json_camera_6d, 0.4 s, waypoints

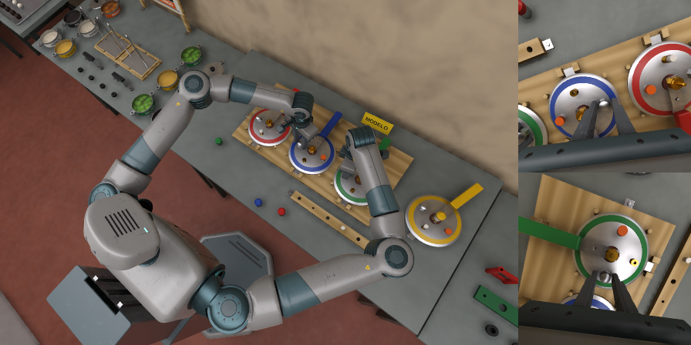R 332 -5 1107, 13 37 92, -46 85 -27, 34. L 165 -119 1176, 11 37 92, -64 -68 35, 34. Base. Camera 1961, -12 -37 -92
{"right": {"position": [0.332, -0.005, 1.107], "rotation": [0.881, 0.385, -0.275, -0.456, 0.846, -0.275], "gripper": 0.034}, "left": {"position": [0.165, -0.119, 1.176], "rotation": [-0.760, 0.631, -0.159, -0.641, -0.684, 0.349], "gripper": 0.034}, "base": [0.000, 0.000, 0.000]}

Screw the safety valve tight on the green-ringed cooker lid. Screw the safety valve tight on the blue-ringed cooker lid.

{"right": {"position": [0.332, -0.005, 1.107], "rotation": [0.869, -0.488, 0.077, 0.478, 0.793, -0.376], "gripper": 0.034}, "left": {"position": [0.165, -0.118, 1.175], "rotation": [0.107, 0.917, -0.385, -0.988, 0.143, 0.065], "gripper": 0.034}, "base": [0.000, 0.000, 0.000]}
